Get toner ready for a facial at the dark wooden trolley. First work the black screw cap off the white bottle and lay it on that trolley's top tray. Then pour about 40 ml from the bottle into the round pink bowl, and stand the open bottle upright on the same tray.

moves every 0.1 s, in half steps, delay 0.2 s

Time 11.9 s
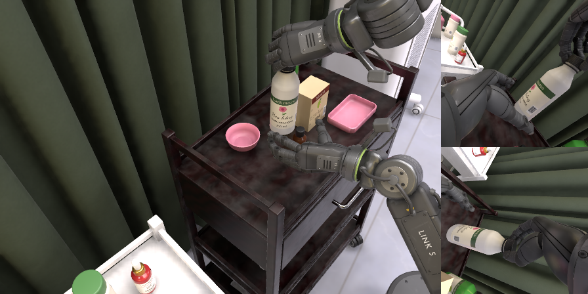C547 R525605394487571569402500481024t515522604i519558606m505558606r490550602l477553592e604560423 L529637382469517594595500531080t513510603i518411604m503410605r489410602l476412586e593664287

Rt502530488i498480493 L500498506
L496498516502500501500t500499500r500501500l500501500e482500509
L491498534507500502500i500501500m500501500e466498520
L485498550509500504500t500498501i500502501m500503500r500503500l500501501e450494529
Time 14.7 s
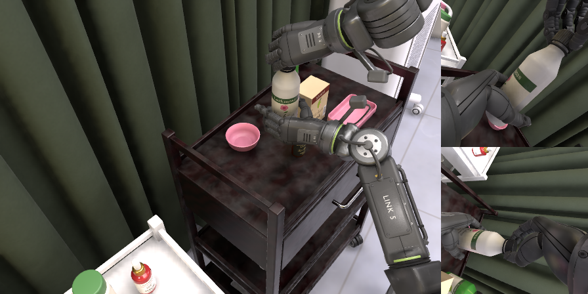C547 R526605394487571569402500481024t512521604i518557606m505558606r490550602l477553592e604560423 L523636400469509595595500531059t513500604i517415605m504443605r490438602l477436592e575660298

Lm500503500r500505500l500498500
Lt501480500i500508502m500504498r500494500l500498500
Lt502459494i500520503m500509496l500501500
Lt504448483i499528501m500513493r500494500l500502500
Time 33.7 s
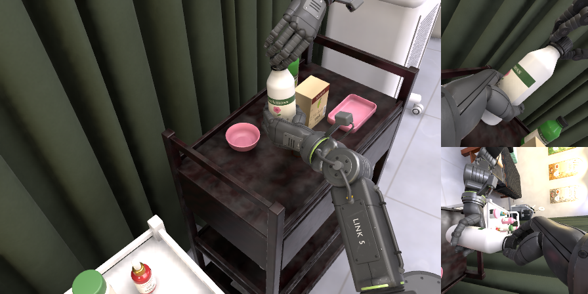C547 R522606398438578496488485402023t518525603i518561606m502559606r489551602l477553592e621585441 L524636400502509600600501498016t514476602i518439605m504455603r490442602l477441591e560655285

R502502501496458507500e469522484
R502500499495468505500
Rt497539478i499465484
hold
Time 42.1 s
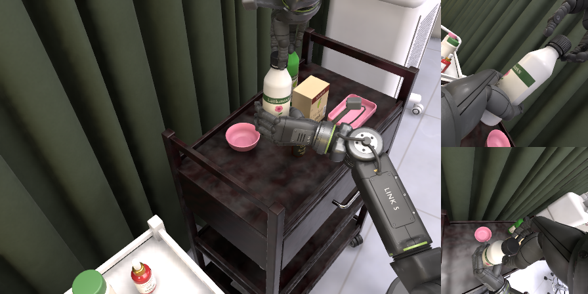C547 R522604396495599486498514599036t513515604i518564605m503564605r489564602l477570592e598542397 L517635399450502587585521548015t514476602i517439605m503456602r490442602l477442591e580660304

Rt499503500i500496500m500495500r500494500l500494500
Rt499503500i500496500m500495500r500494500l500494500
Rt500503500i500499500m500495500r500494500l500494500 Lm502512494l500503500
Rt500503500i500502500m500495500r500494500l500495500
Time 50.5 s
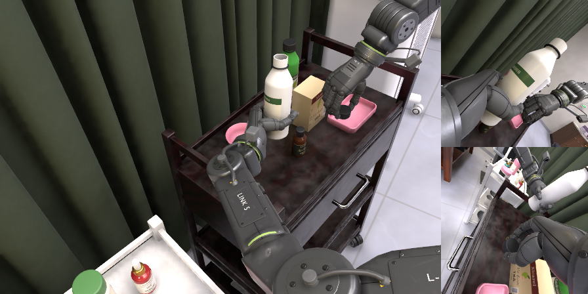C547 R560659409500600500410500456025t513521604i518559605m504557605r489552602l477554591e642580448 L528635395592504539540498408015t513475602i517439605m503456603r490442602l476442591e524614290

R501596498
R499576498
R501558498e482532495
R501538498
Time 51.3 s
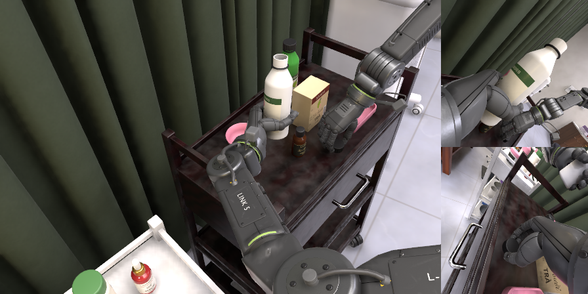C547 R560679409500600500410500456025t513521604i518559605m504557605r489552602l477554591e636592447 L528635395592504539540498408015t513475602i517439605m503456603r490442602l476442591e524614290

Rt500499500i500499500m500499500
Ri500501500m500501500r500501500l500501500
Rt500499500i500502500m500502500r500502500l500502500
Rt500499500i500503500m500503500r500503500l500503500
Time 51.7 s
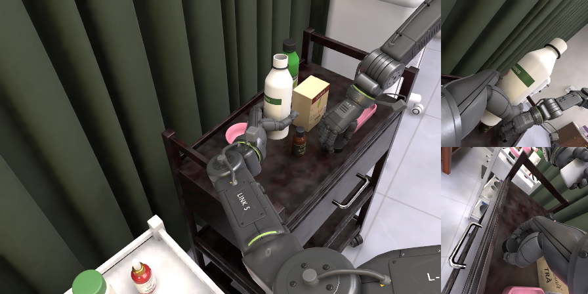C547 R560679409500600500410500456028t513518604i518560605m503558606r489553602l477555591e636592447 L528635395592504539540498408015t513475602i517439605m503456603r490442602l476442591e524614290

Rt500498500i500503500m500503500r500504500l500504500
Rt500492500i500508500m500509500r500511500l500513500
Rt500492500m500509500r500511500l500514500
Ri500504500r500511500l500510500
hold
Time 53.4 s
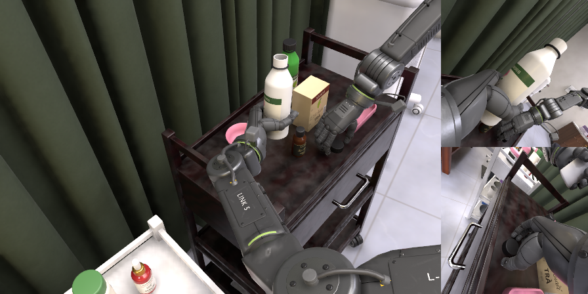C547 R560679409500600500410500456046t512510604i518568605m503569606r489569603l477571592e635592447 L528635395592504539540498408015t513475602i517439605m503456603r490442602l476442591e524614290

R503482497500502500500
R503466497496504501500
R505452496492508502500i500501500l500501500
R509436495487514504500
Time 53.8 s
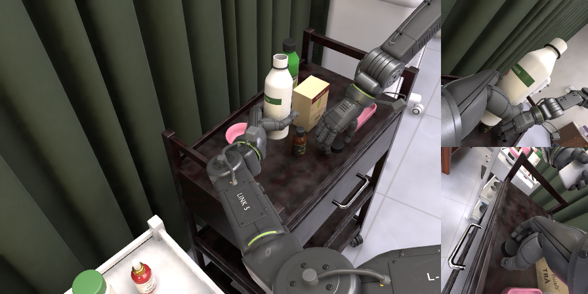C547 R560675409499600499410499457046t512510604i518568605m503569606r489569603l477571592e636591447 L528635395592504539540498408015t513475602i517439605m503456603r490442602l476442591e524614290

R513426494480522503500t500499500r500501500
R514422492474528505500
R514424492471532506500t500498500i499502500m500502500r500502500l500501500
R514430490469534509500
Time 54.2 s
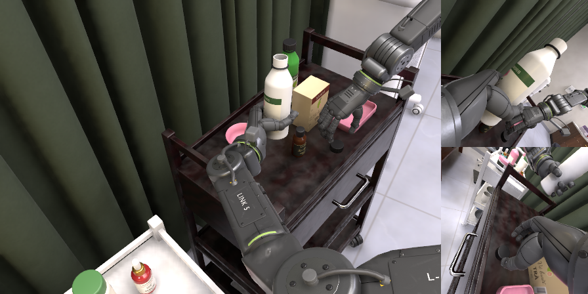C547 R562664408496599488405493469048t512509604i518569605m503569606r489570603l477572592e644588449 L528635395592504539539498408015t513475602i517439605m503456603r490442602l476442591e524614290

R512436490467536509500t500498500i500502500m500502500r500502500l500502500
R510444491467536507500t500498500i500503500m500503500r500503500l500502500
R506450490467536507500t500498500i500502500l500502500
R504456491467536509500t500497500i500503500m500503500r500503500l501501500
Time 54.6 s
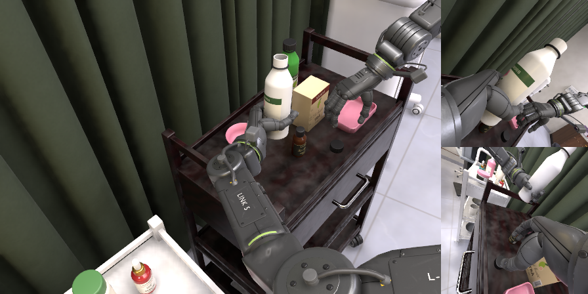C547 R563654407488596474402485488052t512507604i518572605m503572606r489572603l477574592e654589449 L528635395592504539540498408015t513475602i517439605m503456603r490442602l476442591e524614290

R504458491467538509500l500501500
R504458491467538509500t500496500i500504500m500504500r500504500l500503499
R502458491465536510500t500498500i500502500m500502500r500502500l500502499
R498456492465536510500t500496500i500504500m500504500r500504500l500504499
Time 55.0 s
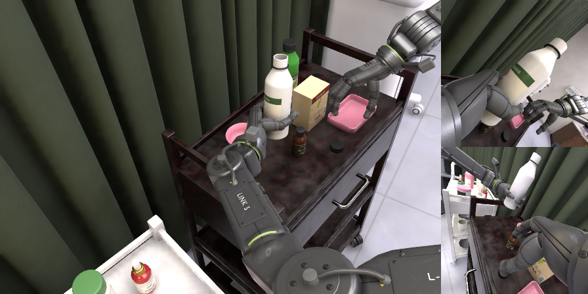C547 R563647405477589461403480512058t512504604i518575605m503575606r489575603l477576591e662593449 L528635395592504539540498408015t513475602i517439605m503456603r490442602l476442591e524614290

R492456492467536509500i500502500m500502500r500502500l500502499
R486454494467536509500t500496500i500504500m500504500r500504500l500503499
R481452493467536509500i500502500m500502500r500502500
R478450494467538509500t500497500i500503500m500503500r500503499l500505498
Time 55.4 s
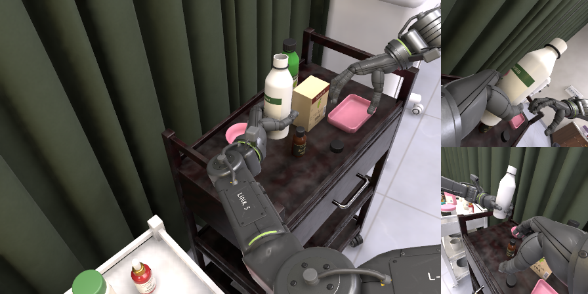C547 R561639403462578450410480538067t512500604i518579606m503579606r489580603l477579590e666597448 L528635395592504539540498408015t513475602i517439605m503456603r490442602l476442591e524614290

R478450494467538509500t500497500i500502500e489518499
R476450494467538509500t500497500i500503500m500503500r501503500l500503499
R476452494465536510500
R471454493465536510500t500498500i500502500m500503500r500503500l500502499
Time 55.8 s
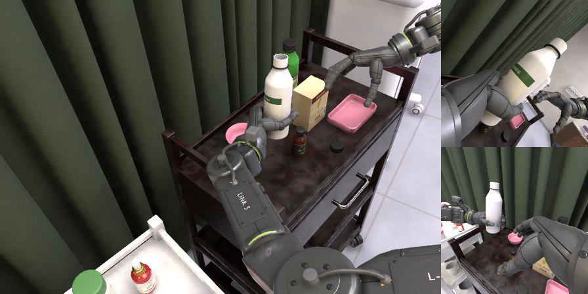C547 R556630403448566446421485559074t512496604i518583605m503582606r489583602l477583589e665600448 L528635395592504539540498408015t513475602i517439605m503456603r490442602l476442591e524614291

R467458495467536509500t500498500i500502500
R462462496467536509500
R456468498467536509500m500501500r500501500
R449470497467538509500
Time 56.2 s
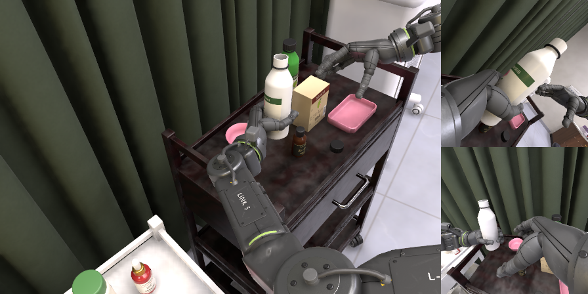C547 R550623402434553447435495576079t512494604i518585605m503585606r489585602l477584588e660604447 L528635395592504539540498408015t513475602i517439605m503456603r490442602l476442591e524614291

R448474498467536509500t500499500l500501500e428534487
R452476499471534508500
R458480499475530507500
R468484498481522505500
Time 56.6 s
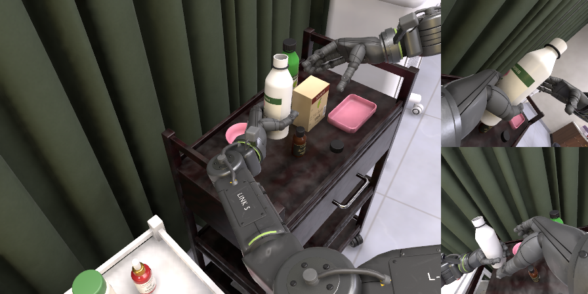C547 R542620403423542452449505586080t512493604i518585605m503585606r489586602l477585587e649610446 L528635395592504539540498408015t513475602i517439605m503456603r490442602l476442591e524614290

R479490498487516504500
R489492497
hold
hold
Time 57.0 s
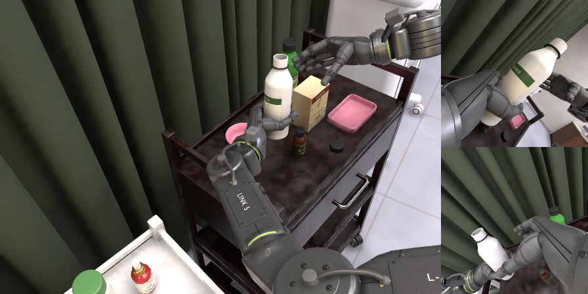C547 R537617403417536457459512590080t512493604i518585605m503585606r489586602l477585587e643613444 L528635395592504539540498408015t513475602i517439605m503456603r490442602l476442591e524614290

hold
R495502495
R485504490t501502501m500501500
R470508481t501501500m500500499
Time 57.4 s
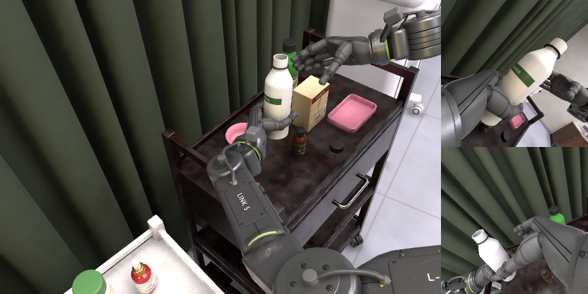C547 R537617403417536457459512590080t512493604i518585605m503585606r489586602l477585587e642613444 L528635395592504539540498408015t513475602i517439605m503456603r490442602l476442591e524614290

R458510474498500501500t500502500i500498500m500498500r500498500
R448512469t500510502i500495501l500499501e440514477
R443514466t500499500i500499500m500498500r500498500l500501500
R448512469t500501500i500498500m500497500r500497500l500498501
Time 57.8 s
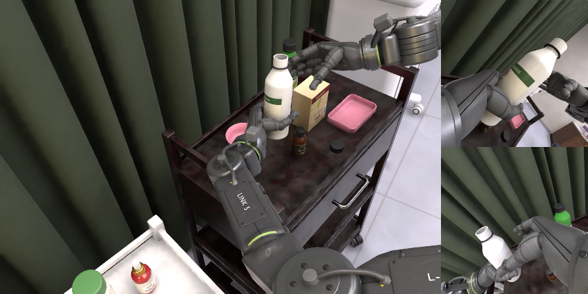C547 R529619399417535457459513590072t513498605i518582606m503583606r489584602l477585587e635616441 L528635395592504539540498408015t513475602i517439605m503456603r490442602l476442591e524614290

R458508474t500503501i500498500m500499500l500497502
R472504481t500520502i500490501m500495500
R482502488t500500499i500500499m500499500l500499501
Rt500508500i500496500m500497500l500499500
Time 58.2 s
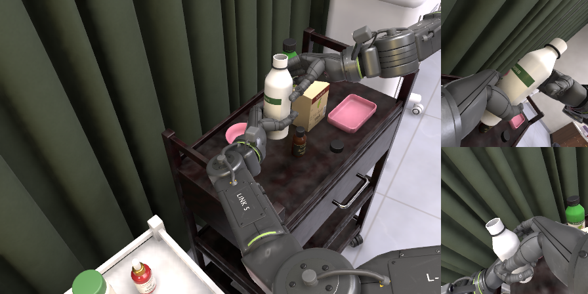C547 R522621395417535457459513590059t513507607i518576606m503580605r489582602l477581589e627618437 L528635395592504539539498408015t513475602i517439605m503456603r490442602l476442591e524614290

Rt501523497i499488500m500492500r500499500l500499501
Rt500493499i500503500m500501500l499500500
Rt500486498i500503499m500499500r500497500l500491502
Ri500507499m500495500r500495500l500489502 Lt501472489i500508499m501512495l501501500
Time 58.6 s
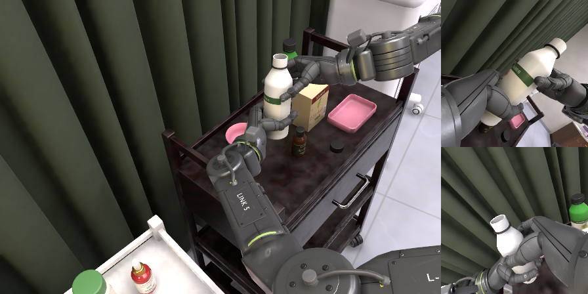C547 R521621394417535457459513590049t513512606i517571607m503575606r489581602l477581589e626618437 L528635395592504539539498408015t513475601i517439605m503456603r490442602l476442591e524614291

Ri500504500m500495500r500495500l500490502
Ri500503500m500495500r500495500l500493501
Rm500495500r500495500l500494500 Lm500511495l501504500
Ri500502500m500495500r500495500
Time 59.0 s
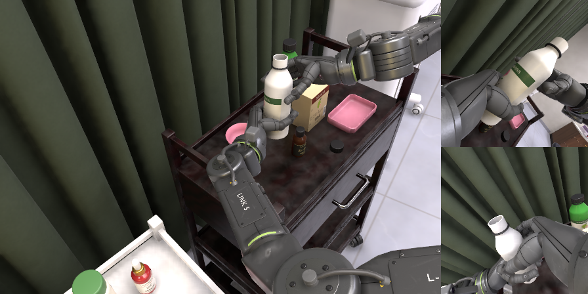C547 R521621395417535457459513590066t513497604i517580606m503571606r490575602l477568592e626618437 L528635395592504539540498408015t513475602i517440605m505455603r490442602l478441591e524614290

Rm500495500r500495500l500496500
Ri500502500m500495500r500495500l500495500 Lt501471489m497508497l499505500
Rt500502501m500499500r500499500l500504500 Lm497510496
Rt500519501i500492501m500495499l500509500
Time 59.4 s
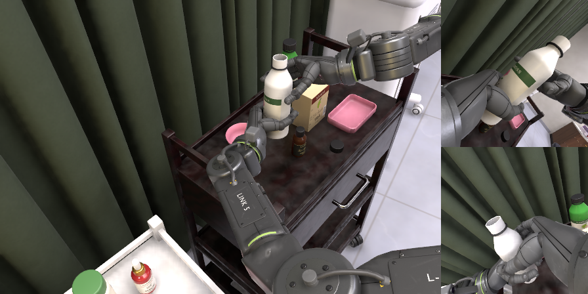C547 R521621395417535457459513590065t513497604i517582606m503568606r490568602l477562592e626618437 L528635395592504540540498408015t514475602i517440605m505455604r490442602l478442591e524614290

Rt502537497i500482501m501490497 Lm500513494l500502500
Rt503545490i500476500m501486496 Lt500471489m502513493
Rt502535491m501485496
R502498499t503538485i499481495m501475493r500496500l500496500
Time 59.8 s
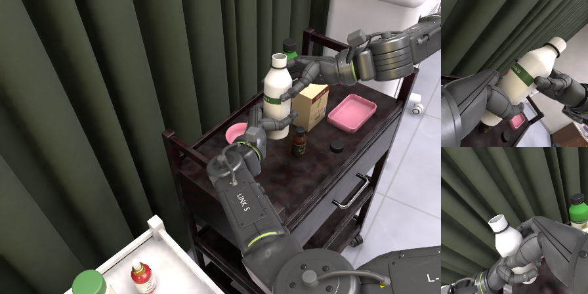C547 R521621395417535457459513590044t514513606i518568607m503570606r490570602l477571592e626618437 L528635395592504540540498408015t515475602i517439605m503456603r490442602l477442591e524614290

Rt503538485i499480495m501473493r500491500l500491500
Rt503539484m501473493r500490499l500491500
Rr500494499
hold
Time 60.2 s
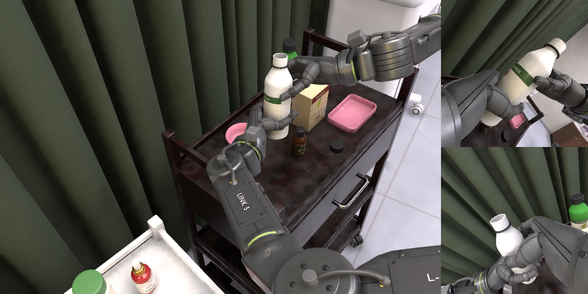C547 R521621395417535457459513590043t513512605i517566606m503568606r489567602l477563592e626618437 L528635395592504540540498408015t514475602i516439605m503456602r490442602l477443591e524614290

hold
hold
L502500499t499478492i501506499m502509496l500501500
Lt500492498i500502500m501503499
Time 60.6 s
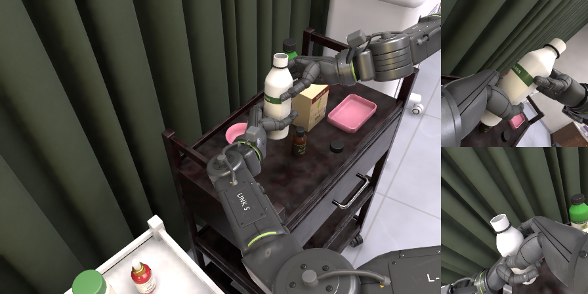C547 R521621395417535457459513590043t513512605i517566606m504568606r489567602l477561592e626618437 L528635395592504540540498408015t514475602i516440604m503456602r490442602l477443591e524614290

Lt500501500i500499500m499500500r500499500l500499500
Li499498500m498499500r500498500
Lt499500500i500498500m499498500r500497500l500498500
Lt499500500i500497500m499498500r500497500l500497500
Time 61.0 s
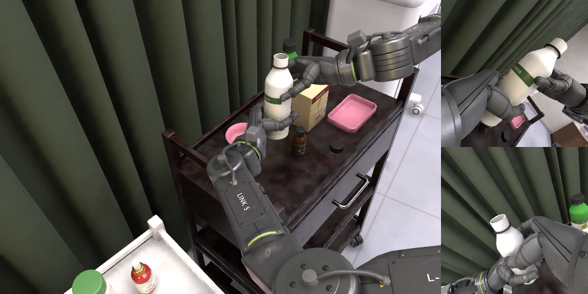C547 R521621395417535457459513590043t513511605i517566606m504567606r489567602l477561592e626618437 L528635395592504540540498408021t515479602i516438604m503454603r490441602l477441591e524614290

Lt499504500i500494500m499492500r500494500l500492500
Lt498513502i501486501m499483501r500490500l500488501
Lt498522502i501483501m500474502r500490501l500485500
Lt498527500i501484501m499475502r500489500l500486498
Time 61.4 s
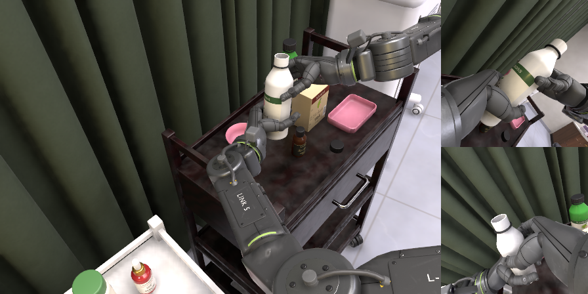C547 R521621395417535457459513590043t514511605i517566606m504567606r489566602l477561592e626618437 L528635395592504540540498408033t514484603i516430605m502446603r489434602l477433592e524614290

Rt500535489i501488497m500478493r501496500 Lt500518499i501487499m500478501r500488500l500488496
Rt499530492i501491498m500479494r501497500 Lt500506500m502486500r500487499l500492496
Li500499500
Rt498530492i500491499 Li500502501
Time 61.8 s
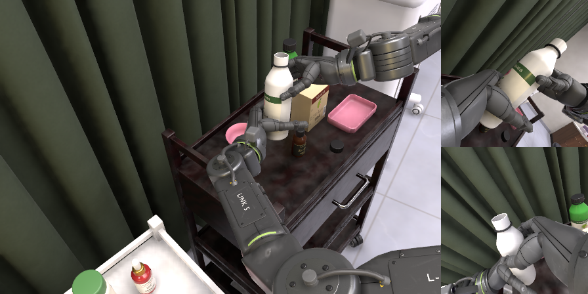C547 R521621395417535457459513590043t514511605i517566605m503567606r489566602l477561592e626618437 L528635395592504539540498408080t512509604i518412605m502417606r489419603l477417588e524614290

Rt499532491i500490498 Lt501499501l499498499
Rt500536489i500487498m501477493r501496499 Lr500499500
Rt499530493i500491499m501479494r501497499
Rt500534490i500489499m501478493r501496499
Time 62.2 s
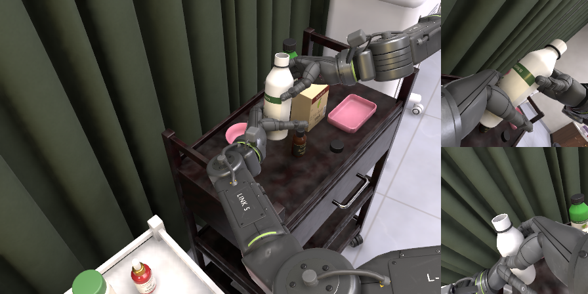C547 R521621395417535457459513590043t513511604i517566605m502567606r489566602l477561592e626618437 L528635395592504540540498408080t513508604i518414605m504414605r489414602l477417588e524614290

Rt501538488i500486498m501477493 Lt500499500
Rt500531492i500491499m501479494r500497500
Rt499530493
L497498497t500501500
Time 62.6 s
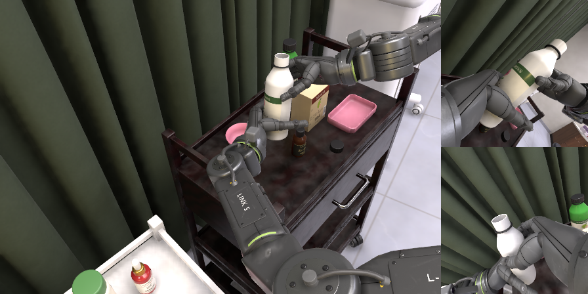C547 R521621395417535457459513590043t513511605i517566606m502567606r490566602l477561592e626618437 L528635395592504540540498408080t513507604i518414605m504414605r489414602l477416588e524614290

L490496494
L476492488
L459486480t500499500
R502498501498502499500 L441478469500498500500
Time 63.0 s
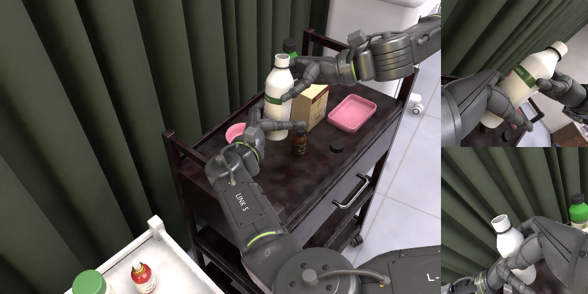C547 R521621395417535457459513590043t512510605i517565606m502567607r489566602l477561592e626618437 L525635394592504539539498408080t513508604i518414605m504414605r489414602l477416588e524613290

R502498506497504497500 L428466458501496502500
R497500513495506491500 L426454444499492504500
R493504519492512486500 L433444430498488507500
R486516523488516478500e473484493 L447438413496484507500
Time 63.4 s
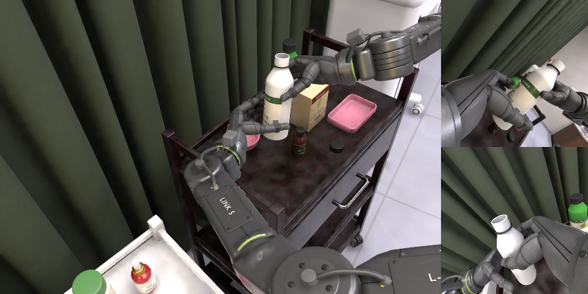C547 R521621396417536458461515591043t512510605i517565606m502567607r489566602l477561592e625618437 L515631389591505541541499409080t513507604i518414605m504414605r489414602l477416588e522610288

R479526522486522471500 L461434399496480507500
R474536520483524467500t501531492i500493499m501479493 L475434389496480509500
R471542516482526466500 L486438382496480509500
R472548512482528464500 L493444377496480509500
